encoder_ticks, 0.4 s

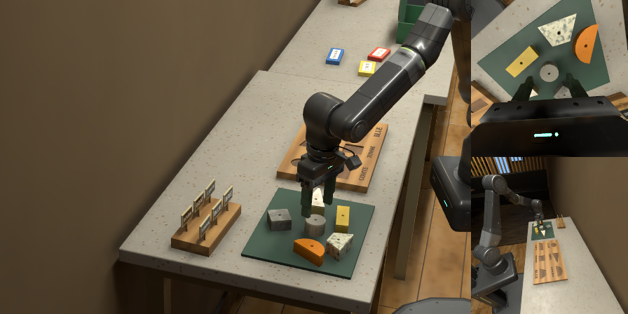R joints -37 43 77 0 59 81, 533 277 79, 0 0 -100, 69 72 0, 67. Torso joints 449. Base. Camera 757 1748 991, -2 -88 -48, -100 1 3
1624,2537,2928,2046,2725,2972,67,449,0,0,2048

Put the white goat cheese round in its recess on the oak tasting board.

1627,2574,2949,2046,2669,2964,67,449,0,0,2048
